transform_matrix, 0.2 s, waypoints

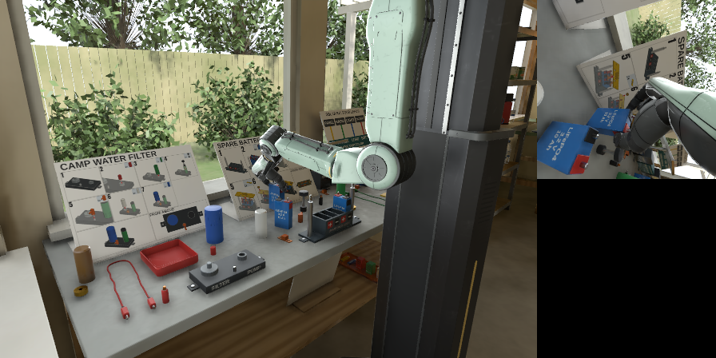R 97 -466 123, -59 -19 -79, 31 -95 0, 32, tips 20 21 148, 19 90 150, 8 54 76, -13 51 68. Base. Camera 605 536 481, -41 -86 -28, -90 43 -1
matrix: 0.749 0.307 -0.587 0.097 0.239 -0.952 -0.193 -0.466 -0.618 0.004 -0.786 0.123; gripper: 0.032; thumb: 0.020 0.021 0.148; index: 0.019 0.090 0.150; middle: 0.008 0.054 0.076; ring: -0.013 0.051 0.068
base: 0.000 0.000 0.000

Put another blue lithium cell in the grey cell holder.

matrix: 0.747 0.302 -0.592 0.085 0.236 -0.953 -0.189 -0.447 -0.621 0.001 -0.784 0.138; gripper: 0.016; thumb: 0.021 0.042 0.144; index: 0.022 0.070 0.146
